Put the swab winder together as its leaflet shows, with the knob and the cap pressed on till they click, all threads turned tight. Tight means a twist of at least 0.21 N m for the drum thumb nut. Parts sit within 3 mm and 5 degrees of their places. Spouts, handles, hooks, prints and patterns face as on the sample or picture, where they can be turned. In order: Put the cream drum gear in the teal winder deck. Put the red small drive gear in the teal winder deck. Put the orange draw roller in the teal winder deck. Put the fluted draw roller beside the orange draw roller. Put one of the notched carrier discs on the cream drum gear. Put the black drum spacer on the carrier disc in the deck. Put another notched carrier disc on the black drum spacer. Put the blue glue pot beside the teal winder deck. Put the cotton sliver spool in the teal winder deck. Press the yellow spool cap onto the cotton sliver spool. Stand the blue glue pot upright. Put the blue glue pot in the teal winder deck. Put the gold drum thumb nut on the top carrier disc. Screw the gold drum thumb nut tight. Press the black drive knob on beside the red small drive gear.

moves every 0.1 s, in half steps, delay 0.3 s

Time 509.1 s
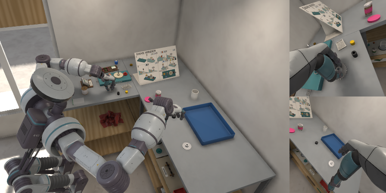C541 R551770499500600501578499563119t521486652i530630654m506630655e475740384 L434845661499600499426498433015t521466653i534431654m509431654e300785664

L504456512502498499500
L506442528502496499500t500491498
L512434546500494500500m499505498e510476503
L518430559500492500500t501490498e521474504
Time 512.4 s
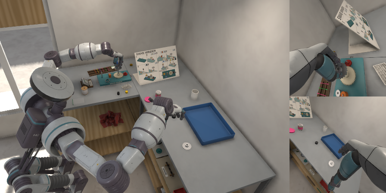C541 R551770499500600501578499563119t521486652i530630654m506630655e475740384 L449817710500600500437500422013t521464653i534431654m508432654e320777667

hold
L500512500
L500526500
L500538500
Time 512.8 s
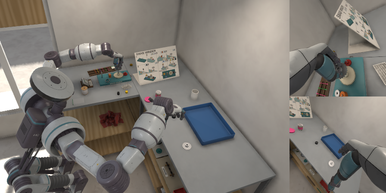C541 R551770499500600501578499563119t521486652i530630654m506630655e475740384 L449818710500600500437500422013t521464653i534431654m508432654e320778667

L500540500
L500540500
L499540498e494508499
L500534500e497504500
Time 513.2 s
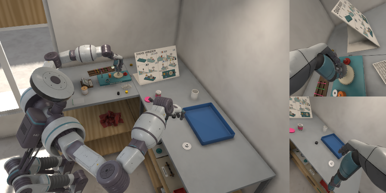C541 R551770499500600501578499563119t521486652i530630654m506630655e475740384 L449824710500600500437500422013t521464653i534431654m508432654e319779667

L500528500t500491498i499504498m500504498
Lt500497500i500501500m500501500
L500506500t500501500i500499500m500499500
hold
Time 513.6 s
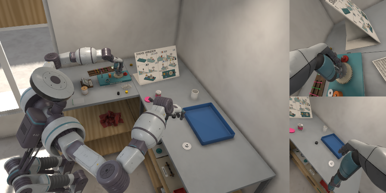C541 R551770499500600501578499563119t521486652i530630654m506630655e475739384 L449831710500600500437500422013t521464653i534431654m508432654e319781667

Lt500501500i500499500
Lt500501500i500499500m500499500
Lt500503500i500497500m500497500
Lt500505500i500492500m500492500
Li500489500m500488500
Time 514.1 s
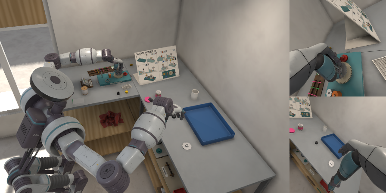C541 R551770499500600501578499563119t521486652i530630654m506630655e475739384 L449833710500600500437500422016t521466653i534429655m508430654e319782667

Lt501504500i500493500m500492500
hold
Lt500497500m501500500
Lt500495500
Lt500491499i500502499m500502499
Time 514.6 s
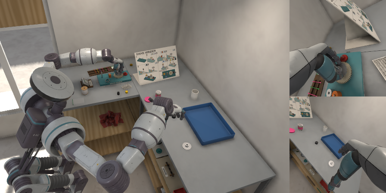C541 R551770499500600501578499563119t521486652i530630654m506630655e475739384 L449833710500600500437500422031t521471653i534420654m508419654e319782667

Lt501488498i499505499m500504499
L498496501t501492498i499503499
L498476501t501494499i500502500
L501454502t500502501i501496501m500497501
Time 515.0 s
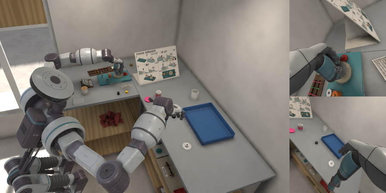C541 R551770499500600501578499563119t521486652i530630654m506630655e475739384 L449833710500600500437500422025t521465653i534421654m509420654e319782667

L503460500t499502501
L502482499i500497501
hold
hold
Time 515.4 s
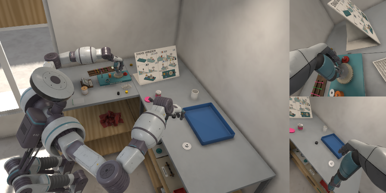C541 R551770499500600501578499563119t521486652i530630654m506630655e475739384 L449827710500600500437500422021t522462652i534421654m509421654e318781667

L500480500t500501500
L499456498
L501436494500502500500
L501436484
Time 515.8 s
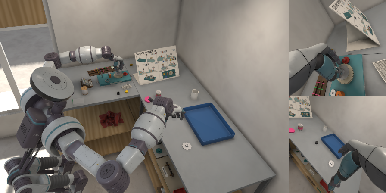C541 R551770499500600501578499563119t521486652i530630654m506630655e475739384 L449826710500600500437500422025t521464653i533419655m509419654e319781667

L503450458500504500500e497478500
L507474430500506500500
L506498410500508500500
L507512401498510501500
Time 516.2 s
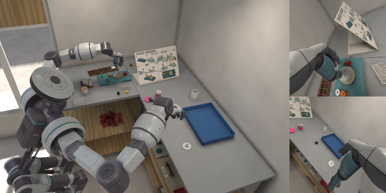C541 R551770499500600501578499563119t521486652i530630654m506630655e475739384 L449814708500600500437500423025t521465653i533419655m509419654e319778667

L505526398498510501500
L506534400498508501500e497506500
L507538401498508501500e500504500
L509542403498510501500e506508501
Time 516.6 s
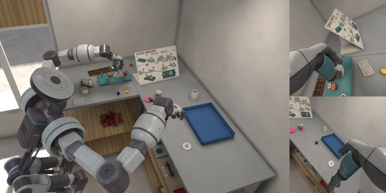C541 R551770499500600501578499563119t521486652i530630654m506630655e475740384 L450814689500600500432500427025t521465653i533419655m509419654e318777667

L507548404498510501500e508514501
L505550408498508501500
L504550414500508500500
L504554424500508500500
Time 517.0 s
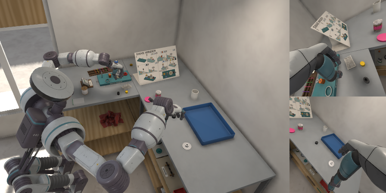C541 R551770499500600501578499563119t521486652i530630654m506630655e475739384 L452822669499600500428500431025t521465653i533419655m509419654e318778667

L505550441497508500500
L502544460
L501526482
L501510494500502500500
